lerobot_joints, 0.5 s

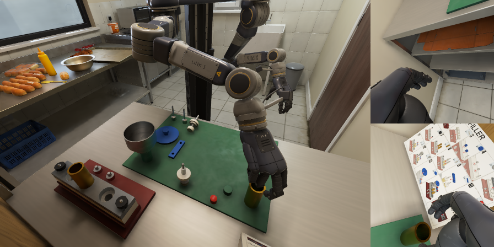R joints 17 89 -102 51 72 -50 43, 712 -117 945, 0 -1 -100, 100 4 0, 54, tips 15 12 124, 24 81 125, 6 81 125, -10 40 66, -22 39 59. L joints 18 -23 9 130 18 -78 -25, 302 270 833, -9 0 -100, -100 0 9, 96, tips 15 12 123, 21 -106 124, 4 -106 125, -13 -107 122, -28 -104 102. Torso joints 591. Base. Camera 898 -341 1321, -76 17 -63, 26 96 -6
{"right_j1.pos": 16.7, "right_j2.pos": 88.6, "right_j3.pos": -102.0, "right_j4.pos": 50.8, "right_j5.pos": 71.6, "right_j6.pos": -49.8, "right_j7.pos": 42.6, "right_grip.pos": 56, "right_thumb_x.pos": 15.1, "right_thumb_y.pos": 12.1, "right_thumb_z.pos": 124.3, "right_index_x.pos": 23.7, "right_index_y.pos": 81.2, "right_index_z.pos": 125.4, "right_middle_x.pos": 6.4, "right_middle_y.pos": 81.4, "right_middle_z.pos": 125.2, "right_ring_x.pos": -9.7, "right_ring_y.pos": 40.5, "right_ring_z.pos": 66.0, "right_little_x.pos": -21.7, "right_little_y.pos": 39.3, "right_little_z.pos": 59.1, "left_j1.pos": 18.2, "left_j2.pos": -23.3, "left_j3.pos": 9.5, "left_j4.pos": 129.9, "left_j5.pos": 17.6, "left_j6.pos": -77.8, "left_j7.pos": -25.3, "left_grip.pos": 100, "left_thumb_x.pos": 15.1, "left_thumb_y.pos": 12.0, "left_thumb_z.pos": 123.1, "left_index_x.pos": 21.1, "left_index_y.pos": -105.7, "left_index_z.pos": 124.2, "left_middle_x.pos": 4.0, "left_middle_y.pos": -106.2, "left_middle_z.pos": 125.3, "left_ring_x.pos": -12.5, "left_ring_y.pos": -106.9, "left_ring_z.pos": 121.5, "left_little_x.pos": -28.1, "left_little_y.pos": -104.4, "left_little_z.pos": 102.2, "t1.pos": 590.9, "forward.pos": 0.0, "left.pos": 0.0, "turn_left.pos": 0.0}

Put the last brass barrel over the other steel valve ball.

{"right_j1.pos": 16.9, "right_j2.pos": 87.4, "right_j3.pos": -102.2, "right_j4.pos": 50.7, "right_j5.pos": 70.6, "right_j6.pos": -48.8, "right_j7.pos": 43.0, "right_grip.pos": 56, "right_thumb_x.pos": 15.1, "right_thumb_y.pos": 12.1, "right_thumb_z.pos": 124.3, "right_index_x.pos": 23.6, "right_index_y.pos": 82.0, "right_index_z.pos": 125.4, "right_middle_x.pos": 6.3, "right_middle_y.pos": 80.9, "right_middle_z.pos": 125.2, "right_ring_x.pos": -9.7, "right_ring_y.pos": 40.5, "right_ring_z.pos": 66.3, "right_little_x.pos": -21.3, "right_little_y.pos": 39.3, "right_little_z.pos": 58.6, "left_j1.pos": 18.1, "left_j2.pos": -23.2, "left_j3.pos": 9.4, "left_j4.pos": 129.8, "left_j5.pos": 17.5, "left_j6.pos": -77.8, "left_j7.pos": -25.3, "left_grip.pos": 100, "left_thumb_x.pos": 15.1, "left_thumb_y.pos": 12.0, "left_thumb_z.pos": 123.1, "left_index_x.pos": 21.1, "left_index_y.pos": -105.7, "left_index_z.pos": 124.2, "left_middle_x.pos": 4.0, "left_middle_y.pos": -106.2, "left_middle_z.pos": 125.3, "left_ring_x.pos": -12.5, "left_ring_y.pos": -106.9, "left_ring_z.pos": 121.5, "left_little_x.pos": -28.1, "left_little_y.pos": -104.4, "left_little_z.pos": 102.2, "t1.pos": 590.8, "forward.pos": 0.0, "left.pos": 0.0, "turn_left.pos": 0.0}
